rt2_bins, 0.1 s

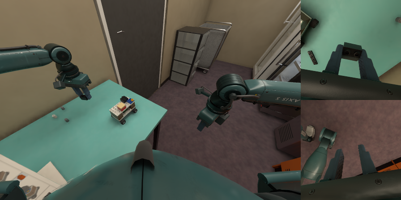R 320 -242 113, 0 -1 -100, 56 -83 1, 30. L 495 306 149, 0 0 -100, 19 98 0, 31. Base. Head -3 46. Camera 110 -4 499, 70 -4 -72, -5 -100 0

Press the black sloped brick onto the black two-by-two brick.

0 128 128 128 128 128 128 186 130 111 128 128 128 117 254 128 128 128 128 128
